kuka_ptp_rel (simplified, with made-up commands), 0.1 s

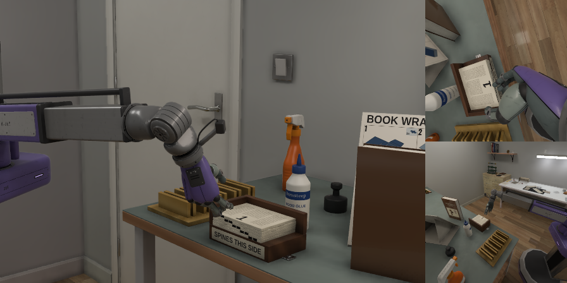R joints 20 96 258 32 -89 66, 813 -119 135, 13 90 -42, 29 -44 -85, 48, tips 15 16 122, 24 80 123, 6 79 123, -9 31 78, -18 32 70. Torso joints 655. Base. Camera 1195 -1304 487, -32 93 -19, 94 33 1

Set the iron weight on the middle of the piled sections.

PTP_REL {A1 -1.20, A2 1.11, A3 0.9, A4 -1.69, A5 0.68, A6 -2.45}
GRIP(67.6)
SET_thumb({thumb_x 0.0, thumb_y -3.3, thumb_z 0.0})
SET_index({index_x 0.0, index_y 2.7, index_z 0.0})
SET_middle({middle_x 0.0, middle_y 3.3, middle_z 0.0})
